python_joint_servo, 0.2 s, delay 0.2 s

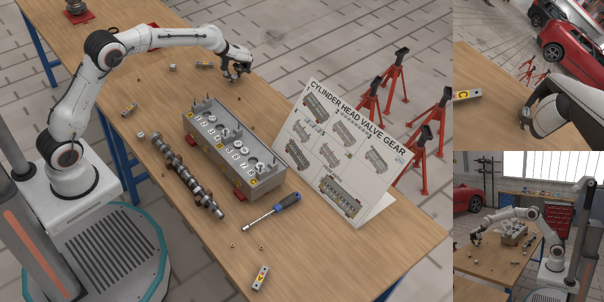R joints 1 35 78 -14 35 -1, 822 -1 29, 0 0 -100, 100 -9 0, 11, tips 22 43 175, 23 90 177, 9 62 102, -14 57 90, -30 56 82. Torso joints 377. Base. Camera -123 -1041 1178, 43 49 -76, 75 -66 0
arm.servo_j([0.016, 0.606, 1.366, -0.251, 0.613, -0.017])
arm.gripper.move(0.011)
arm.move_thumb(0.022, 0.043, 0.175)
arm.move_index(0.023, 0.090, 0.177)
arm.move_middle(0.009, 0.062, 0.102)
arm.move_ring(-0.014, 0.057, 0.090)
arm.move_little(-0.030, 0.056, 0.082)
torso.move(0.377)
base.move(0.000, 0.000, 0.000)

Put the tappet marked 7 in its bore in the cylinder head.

arm.servo_j([0.026, 0.582, 1.358, -0.245, 0.647, -0.049])
arm.gripper.move(0.000)
arm.move_thumb(0.025, 0.076, 0.164)
arm.move_index(0.027, 0.059, 0.165)
arm.move_middle(0.009, 0.062, 0.095)
arm.move_ring(-0.014, 0.058, 0.084)
arm.move_little(-0.030, 0.058, 0.076)
